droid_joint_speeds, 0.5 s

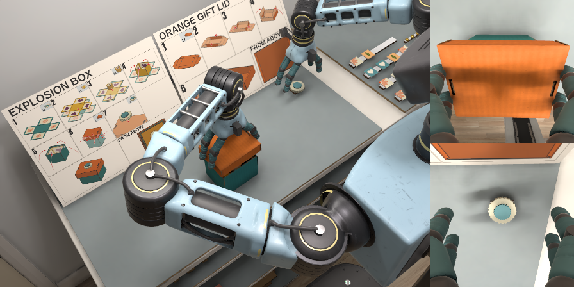R joints 95 32 -112 71 -79 74 -53, 573 -206 914, 0 0 -100, 0 -100 0, 112, tips 19 -65 131, 19 64 131, -19 64 131, -19 -65 131. L joints 100 43 -102 108 -85 83 -25, 448 139 978, 0 -1 -100, 2 -100 1, 112, tips 19 71 128, 19 -71 129, -19 -70 128, -19 72 128. Torso joints 714. Base. Camera -110 489 1870, 53 -29 -80, -57 -82 -8

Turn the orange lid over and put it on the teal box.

[-0.01, 0.00, 0.00, 0.00, 0.00, -0.01, 0.00, 0.00, 0.000, 0.000, 0.000, 0.000, 0.000, 0.000, 0.000, 0.000, 0.000, 0.000, 0.000, 0.000, 0.00, 0.00, 0.00, 0.00, 0.00, 0.00, 0.00, 0.01, 0.000, 0.000, 0.000, 0.000, 0.000, 0.000, 0.000, 0.000, 0.000, 0.000, 0.000, 0.000, 0.000, 0.000, 0.000, 0.000]
